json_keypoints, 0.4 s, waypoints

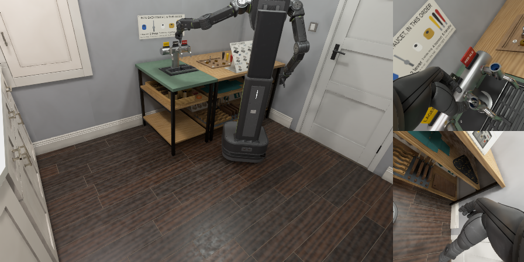R 163 -300 721, -7 -18 -98, 99 13 -10, 81, tips 13 -10 103, 18 89 104, 3 90 105, -11 90 102, -24 88 86. L 269 718 1037, 1 0 -100, -94 -33 -1, 11, tips 13 -23 104, 13 -56 105, 6 -36 62, -8 -34 55, -18 -33 50. Base. Camera -1994 425 1515, 84 3 -55, 7 -100 5
{"right": {"points": [171.7, -278.5, 839.0, 113.5, -307.0, 726.2, 212.8, -294.0, 716.6], "thumb": [12.6, -10.4, 103.3], "index": [17.7, 89.0, 104.2], "middle": [3.4, 89.7, 105.3], "ring": [-10.5, 90.0, 102.2], "little": [-23.6, 87.9, 85.7]}, "left": {"points": [268.7, 718.4, 1156.9, 254.8, 713.3, 1036.9, 284.1, 723.6, 1037.0], "thumb": [12.9, -22.5, 104.4], "index": [13.1, -56.0, 105.4], "middle": [5.5, -36.4, 61.8], "ring": [-7.9, -33.5, 54.9], "little": [-18.1, -33.0, 49.9]}, "base": [0.0, 0.0, 0.000]}

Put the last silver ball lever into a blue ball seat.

{"right": {"points": [171.5, -278.3, 839.1, 113.4, -306.8, 726.2, 212.7, -293.8, 716.6], "thumb": [12.5, -10.3, 103.3], "index": [17.8, 89.0, 104.3], "middle": [3.3, 89.6, 105.3], "ring": [-10.6, 89.9, 102.2], "little": [-23.7, 87.8, 85.8]}, "left": {"points": [356.4, 649.0, 1180.8, 343.4, 640.2, 1060.8, 369.2, 657.2, 1060.8], "thumb": [12.9, -22.4, 104.4], "index": [13.1, -56.2, 105.4], "middle": [5.5, -36.4, 62.0], "little": [-17.9, -33.2, 50.2]}, "base": [0.0, 0.1, 0.000]}
